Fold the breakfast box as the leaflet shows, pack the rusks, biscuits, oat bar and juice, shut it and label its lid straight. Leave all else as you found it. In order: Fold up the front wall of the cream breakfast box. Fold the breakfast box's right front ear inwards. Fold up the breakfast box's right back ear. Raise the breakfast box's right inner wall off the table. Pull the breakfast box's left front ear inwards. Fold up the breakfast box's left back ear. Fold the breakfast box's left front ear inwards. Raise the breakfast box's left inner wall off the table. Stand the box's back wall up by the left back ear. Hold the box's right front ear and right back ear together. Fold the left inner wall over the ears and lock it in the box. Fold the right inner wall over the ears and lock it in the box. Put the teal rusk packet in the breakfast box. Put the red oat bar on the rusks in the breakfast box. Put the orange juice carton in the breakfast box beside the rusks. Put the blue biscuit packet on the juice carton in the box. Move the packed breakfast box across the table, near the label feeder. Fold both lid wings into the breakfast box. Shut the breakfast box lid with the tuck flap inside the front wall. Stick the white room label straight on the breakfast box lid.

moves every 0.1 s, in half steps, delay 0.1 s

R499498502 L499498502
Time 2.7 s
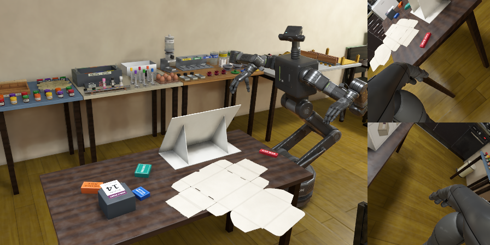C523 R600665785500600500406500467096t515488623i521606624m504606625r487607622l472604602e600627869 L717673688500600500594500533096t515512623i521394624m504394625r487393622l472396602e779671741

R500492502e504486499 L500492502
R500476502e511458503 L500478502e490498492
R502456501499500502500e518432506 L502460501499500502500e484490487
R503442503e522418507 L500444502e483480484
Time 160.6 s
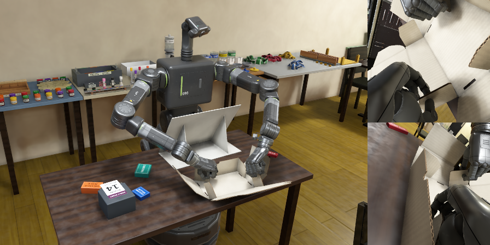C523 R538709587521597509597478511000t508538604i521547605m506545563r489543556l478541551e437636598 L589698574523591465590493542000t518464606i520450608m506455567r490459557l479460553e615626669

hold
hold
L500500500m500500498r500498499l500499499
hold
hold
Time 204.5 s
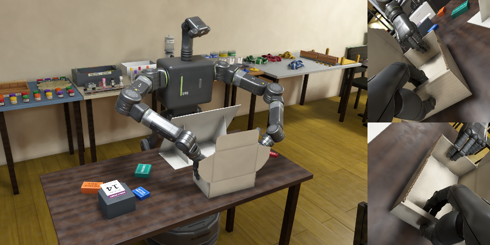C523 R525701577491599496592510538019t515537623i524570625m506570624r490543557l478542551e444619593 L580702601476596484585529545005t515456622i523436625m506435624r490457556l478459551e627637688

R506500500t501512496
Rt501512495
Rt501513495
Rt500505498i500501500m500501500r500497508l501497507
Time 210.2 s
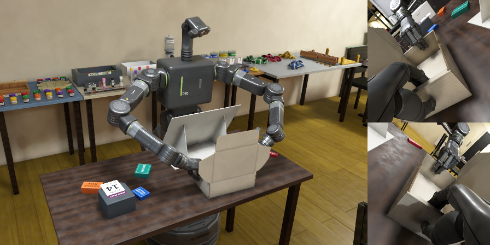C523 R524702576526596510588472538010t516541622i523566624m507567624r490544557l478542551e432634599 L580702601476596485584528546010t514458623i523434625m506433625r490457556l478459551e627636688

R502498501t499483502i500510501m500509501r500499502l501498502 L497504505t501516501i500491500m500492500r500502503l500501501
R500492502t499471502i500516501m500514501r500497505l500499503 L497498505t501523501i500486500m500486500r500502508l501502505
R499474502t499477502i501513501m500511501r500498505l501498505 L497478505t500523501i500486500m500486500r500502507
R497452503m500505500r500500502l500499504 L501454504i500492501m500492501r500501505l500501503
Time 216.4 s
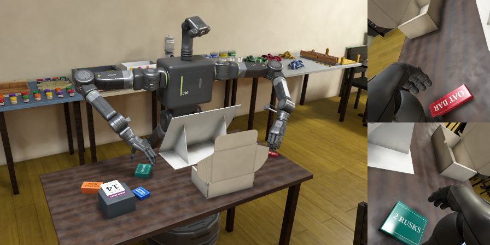C523 R457695601500600500600500490091t515494624i521600625m504600625r487600622l472600604e383614648 L626698656500600500553500585055t515488624i521418626m504418625r487417622l473415609e638618745

hold
hold
hold
R501500496 L501500496
hold
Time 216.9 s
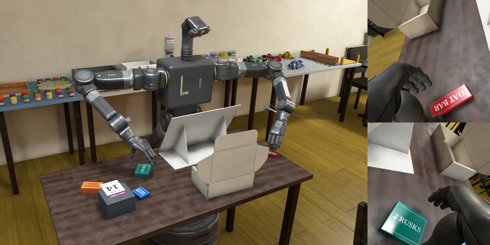C523 R457695601500600500600500490091t515494624i521600625m504600625r487600622l472600604e383614648 L626698656500600500553500585055t515488624i521418626m504418625r487417622l473415609e638618745

hold
R502498500
R502498500
hold
R500508506t500503500i500498500r500496500l500498501 L497506503t500499500r500504500l500504500
R499524519t500510502i500493501m500498500l500497501e499506504 L490520509t500490500i500505500m500503500
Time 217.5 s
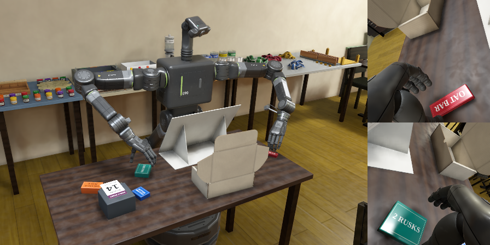C523 R457695600500600500600500490091t515494624i521600625m504600625r487600622l472600604e383614647 L626698656500600500553500585055t515488624i521418626m504418625r487417622l473415609e638618745

R500542525t500501500i500497501r500499500l500501500 L485534514t500498500i500502500r500502500
R501552518t500506501i500495501m500498500r500499500l500499501 L483544515t500494500i500503500r500501500
R501552510t500518501i500490501m500495500 L488544509t500502500
R499550502t500498500i500501500m500499500l500500501 L495544503
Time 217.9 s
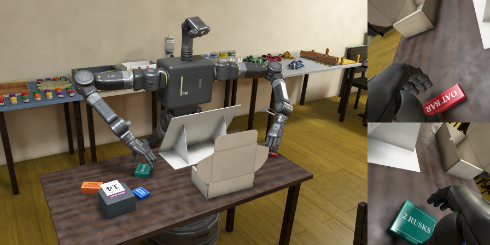C523 R457702604500600500600500490083t515499625i521595626m504598625r488598622l472600605e383615647 L624704658500600500553500585048t515483624i521421626m504421625r487420622l473419609e638620745

R500538500t500506500i500498500m500497500l500499500 L500534500e503502487
R500520500t500489498i500507499m500501500
Ri500504499
R500500500l500501500
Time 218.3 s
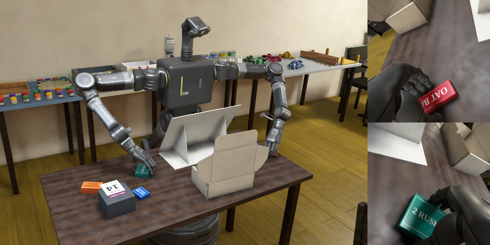C523 R457710604500600500600500490073t515505626i521592626m504595625r488597622l472597606e384616643 L623710658500600500553500585048t515485624i521422626m504421625r487421622l473419609e639621742

Rt500497499
hold
hold
Rt500505500i500495500m500495500r500496500l500497502 Lt500495500i500506500m500505500r500505500l500507500
Rl500496502
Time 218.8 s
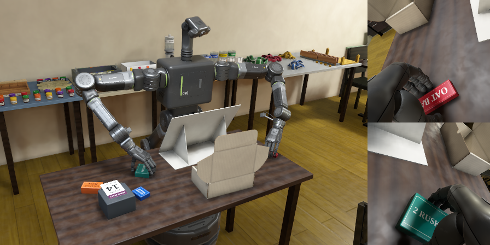C523 R457710605500600500600500490084t515497624i521596625m504596625r488597622l472598606e385616643 L623710658500600500553500585048t515485624i521422626m504421625r487421622l473419609e639621742

Rt500505500i500495500m500495500r500496500 Li500506500m500505500r500505500l500506500
Rt500505500i500495500m500495500r500496500l500498501 Lt500496500i500506500m500505500r500505500l500506500
Rt500505500i500495500m500495500r500496500l500496501 Li500506500m500505500r500505500l500506500
Rt500505500i500495500m500495500r500496500l500496502 Lt500496500i500506500m500505500r500505500l500505500
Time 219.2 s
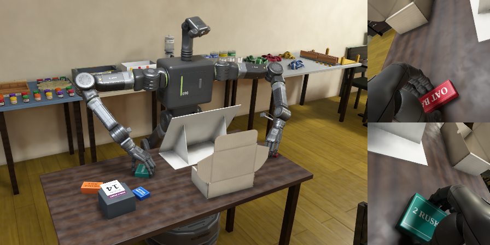C523 R457710605500600500600500490071t515504624i521590625m504590625r488592622l472594608e385616643 L623710658500600500553500585036t515480624i521429626m504428625r488427622l473427609e639621742

Rt500504500i500495500m500495500r500496500l500496501 Lt500496500i500506500m500505500r500505500l500505500
Rt500499500i501500500m500500499r500495500l500493501 Lt500496500i500506500m500505500r500505500l500505500
Rt500505500i500499500m500500499r500494500 Lt500501500i500501500m500505500r500505500l500505500
Rt500508500i500498500m500499500 Lt500498500i500503499m500501500r500506500l500505500
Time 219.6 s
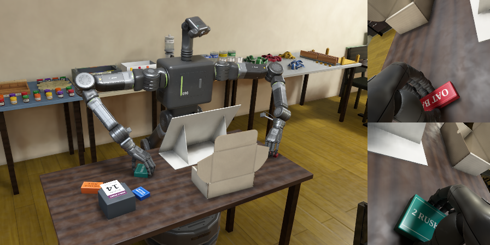C523 R457710605500600500600500490065t515506624i521586625m504586625r488586622l472587609e385616643 L623710658500600500553500585028t515477625i521435626m504434626r488433622l472435609e639621742

Ri500497500r500499500 Lt500493498i500505498m500500499r500507500
Rt500508500i500496500m500498500l501498500 Lt500489498i500506498m500500499r500501500
Rm500498500 Lt500489498i500505499m500501499r500502499
Rl501500500 Lt500491499
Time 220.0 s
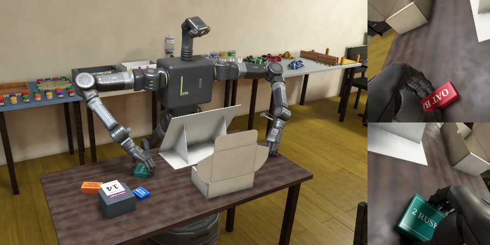C523 R457710605500600500600500490064t516507624i521586625m504586625r487585622l472584609e385616643 L623710658500600500553500585027t515478624i521436625m504435625r487437623l472439609e639621742

Rt499508500 Lr500502499
hold
hold
hold
hold
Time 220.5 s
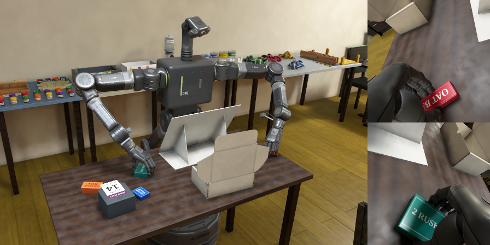C523 R457710605500600500600500490064t516507624i521585625m504586625r487585622l473584609e385616643 L623710658500600500553500585026t515477625i521436626m504435625r487437622l472440609e639621742

hold
R502472500l499500500 L500484500
R502446500 L500464500
R508424498 L502446500
R518420498500498500500 L502440500
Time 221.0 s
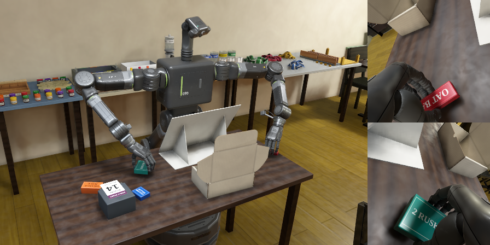C523 R457704604500600500600500490064t515507624i521585625m504586625r487585622l472585609e383615645 L623706658500600500553500585026t515477625i521436626m504435625r487437622l472440609e638620744

R544420495500494500500 L501442498t499491498r501501500
R568426491500490500500 L500452498
R590432489500488500500 L501470498
R598442487500486500500
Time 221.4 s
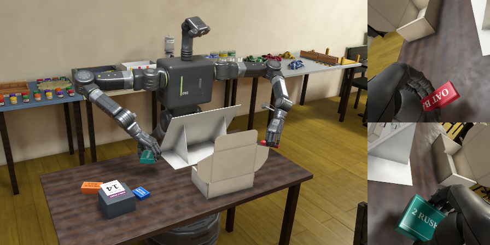C523 R467689603500600499600500495064t515507624i521585625m504586625r487585622l472585609e383614646 L623696659500600500553500585026t515477625i521436626m504435625r488436622l472440609e638618748

R604450486502486500500
R608460487502484500500
R612470486500484500500
R614478487500484500500e580514399
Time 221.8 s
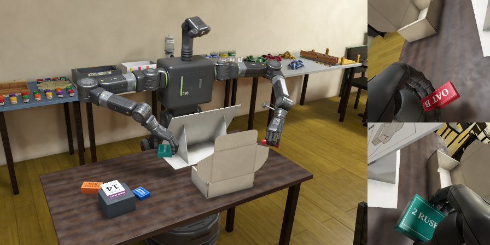C523 R487680601500600500600500505064t515507624i521585625m504586625r487585622l472585609e391618629 L623695658500600500553500585026t515477625i521436626m504435625r488436622l472440609e637618749

R614484485500484500500e591506403
R614486485500484500500
R612486488500484498500
R613484490500484498500
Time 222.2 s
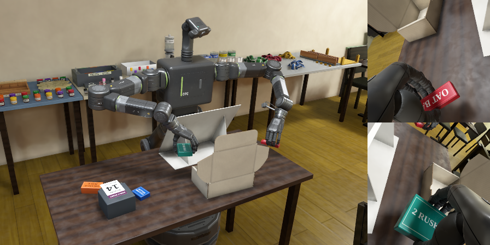C523 R509677598499600500599501516064t515507624i521585625m504586625r487585622l472585609e409620610 L623695658500600500553500585026t515477625i521436626m504435625r488436622l472440609e637619749

R612488488500484498500
R614492487500484500500 L498498500r500503499
R612502488500484500500
R612510488498484499500e620510467
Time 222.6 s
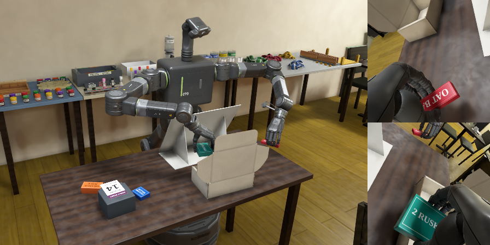C523 R532675596499600501596501527064t515507624i521585625m504586625r487585622l472585609e430621598 L623695658500600500553500585026t515477625i521436626m504435625r488436622l472440609e637618749

R606524487498484499500e612512478
R600532489500484498500
R588538490500486498500
R572528492500490498500
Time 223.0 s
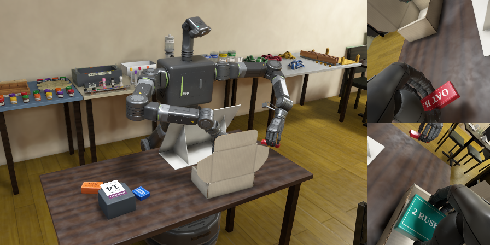C523 R553680594499600501593501537064t515507624i521585625m504586625r487585622l472585609e453624592 L623696658500600500553500585026t515477625i521436626m504435625r487436622l472440609e637618748

R540516496
R512504499
hold
hold
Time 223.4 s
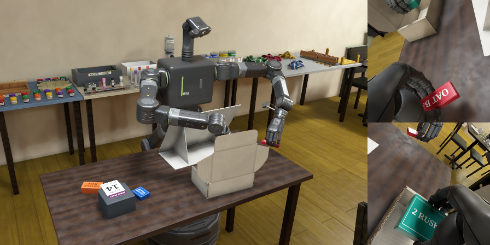C523 R561683593500600500591500540064t515507624i521585625m504586625r487585622l472585609e464628593 L623695658500600500553500585026t515477625i521436626m504435625r487436622l472440609e637618749

hold
hold
hold
R496498501 L495496503
R494498501
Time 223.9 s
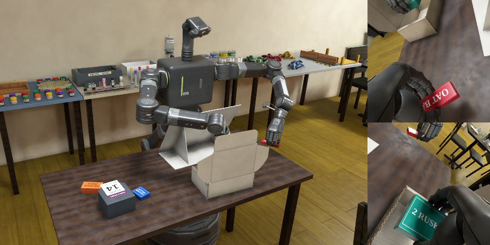C523 R561683593500600500592500540064t515507624i521585625m504586625r487585622l472585609e464628593 L623695658500600500553500585026t515477625i521436626m504435625r487436622l472440609e637618749

hold
L498496500
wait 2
R504518493
R508538483
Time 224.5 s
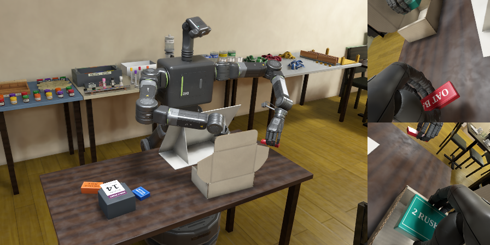C523 R561684593500600500592500540064t515507624i521585625m504586625r487585622l472585609e464628593 L623695659500600500553500585026t515477625i521436626m504435625r487436622l472440609e637618749

R507562486
R502570493e514532507
R498578499
R498574499
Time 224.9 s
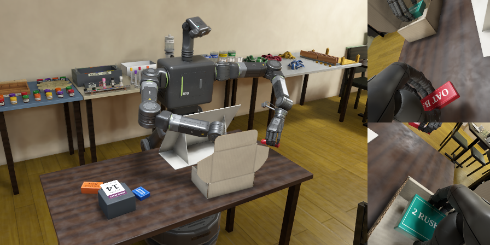C523 R562694590500600500592500540064t515507624i521585625m504586625r487585622l472585609e467633594 L623695659500600500553500585026t515477625i521436626m504435625r487436622l472440609e637618749

R498560500
R498542500
R498528500
R499522502
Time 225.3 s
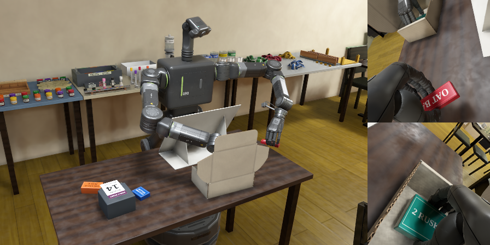C523 R562707590500600500592500540064t515507624i521585625m504586625r487585622l472585609e468640596 L623695659500600500553500585026t515477625i521436626m504435625r487436622l472440609e637618749

R498512500
hold
hold
R496498501t499506500i500497500
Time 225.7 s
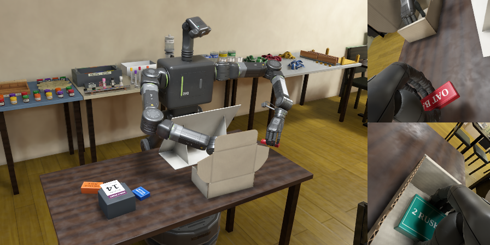C523 R562710590500600500592500540064t515507624i521585625m504586625r487585622l472585609e469642596 L623695659500600500553500585026t515477625i521436626m504435625r487436622l472440609e637618749

Rt500502500i500499500m500499500r500499500
Rt500499500i500501500m500501500r500501500l500501500
R498498500t500499500i500502500m500502500r500502500l500502500
Rt500498500i500502500m500503500r500503500
R498494500t500498500i500503500m500503500r500503500
R499474502t500495500i500505500m500505500r500506500l501502500
R498450500t500497500l501504499e496468491
R498424500l501504499
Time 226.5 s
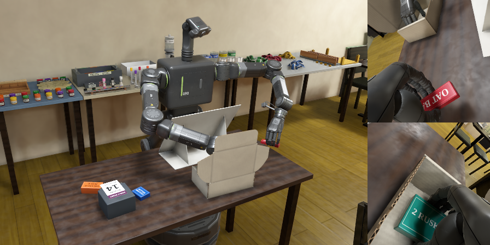C523 R562708590500600500592500540072t515503624i521590625m504590625r487590622l472587609e468641596 L623695659500600500553500585026t515477625i521436626m504435625r487436622l472440609e637618749

R498410500l500504499
R495402505
R494402510l500502499
R489420521e483454492
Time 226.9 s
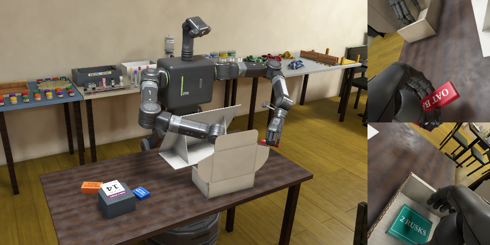C523 R562692591500600500592500540076t515502624i521592625m504592625r487593622l472593608e466632594 L623695659500600500553500585026t515477625i521436626m504435625r487436622l472440609e637618749

R487442528
R487468522
hold
hold
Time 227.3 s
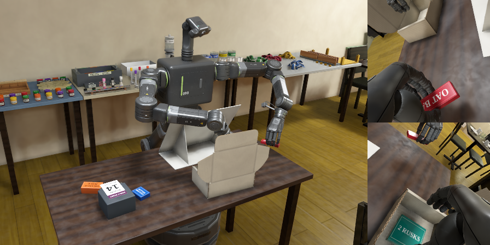C523 R560680595500600500592500540076t515501624i521592625m504592625r487593622l473590609e463625592 L623695659500600500553500585026t515477625i521436626m504435625r487436622l472440609e637618749

hold
hold
R472490497500510500500 L479494481500506500500
R442482490500520500500 L459490459500510500500
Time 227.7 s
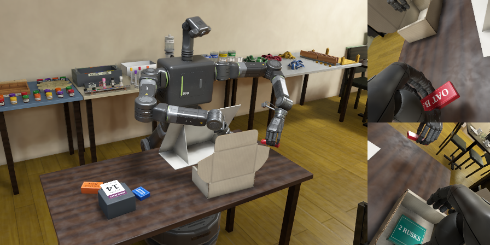C523 R560680595500600500592500540076t515501624i521592625m504592625r487593622l473590609e462625592 L623695659500600500553500585026t515477625i521436626m504435625r487436622l472440609e637618749

R409474482500532500500 L437484438500516498500e514490426
R394472480500536500500 L428482428500518498500e513488412
R387470479500540500500 L422482421500520500500e509488399
R386476482500540500500e382474532 L422484421498518500500e503492398
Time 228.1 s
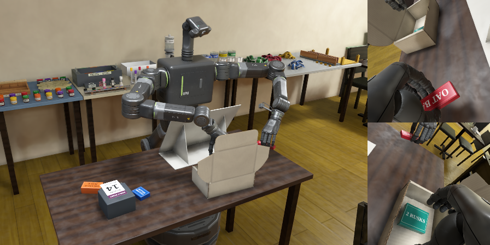C523 R545676592500600500597500523076t515501624i521592625m504592625r487593622l473590609e445622593 L613693648500600500561500579026t515477625i521436626m504435625r487436622l472440609e640616736

R385480480500542500500 L422482419498518500500e496492396
R384482480500542500500 L422482421498520500500e490492397
R384492480500542500500 L422484421500520500500e484496395
R385496480500542500500 L424482420500520500500e476498397
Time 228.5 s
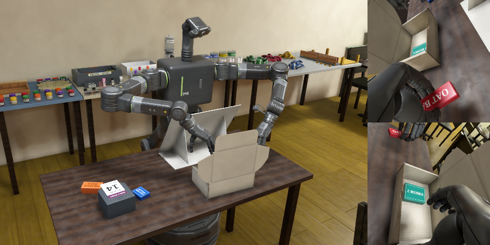C523 R523672588500600500600500494076t515501624i521592625m504592625r487593622l473590609e422618601 L598690632500600500571500570026t515477625i521436626m504435625r487436622l472440609e639615716

R385500480500542502500 L422482421498520500500e468500397
R386504482500540502500 L424484422498520500500
R386508482500540502500 L425484424498518500500
R386508482500542500500 L424482422500518500500
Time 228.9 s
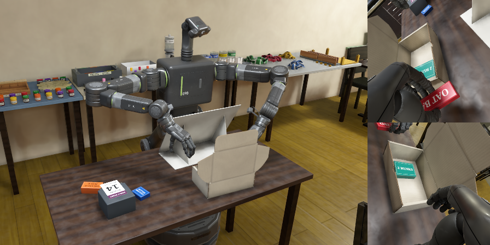C523 R500672583500600500594500466076t515501624i521592625m504592625r487593622l473590609e404617615 L583688616500600500580500560026t515477625i521436626m504435625r487436622l472440609e633615695

R386506482500542500500 L424484422500520500500e443508407
R386506482500542500500 L424484422498520499500e436506409
R385508480500542502500 L436486434498516499500e440506425
R388506481500542502500 L447486447498512500500e448508441
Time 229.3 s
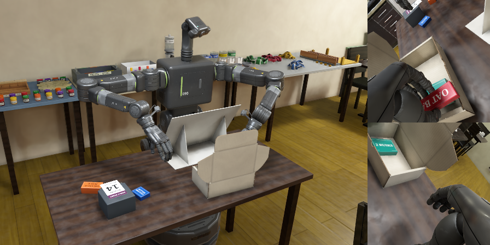C523 R478674579500600500581500441076t515501624i521592625m504592625r487593622l473590609e390617631 L568685600500600501587500549026t515477625i521436626m504435625r487436622l472440609e622617677

R388508481500540502500 L472492472500508500500
R390506482498540500500
R388510481498542500500 L502496500498500500500
R386514482500542500500e482498558
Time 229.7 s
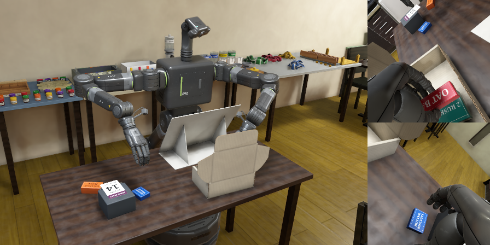C523 R455676575500600500561500421076t515501624i521592625m504592625r487593622l473590609e383617646 L560683593500600501590499543026t515477625i521436626m504435625r487436622l472440609e615618669

R388520481500542502500e488506549
R389526479500540502500
R394534482500540502500
R394534482498538500500
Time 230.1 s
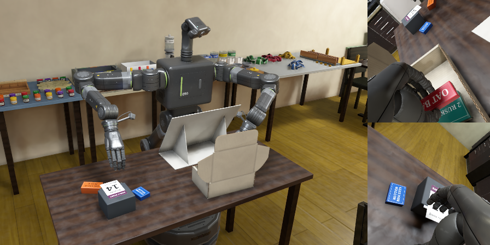C523 R433681571500600500536500407076t515501624i521592625m504592625r487593622l473590609e380617656 L560684593500600500590500544026t515477625i521436626m504435625r487436622l472440609e616618669

R397540483498538500500
R397542483500538500500e499506504
R411538483500534500500e499508502
R429528487499528502500
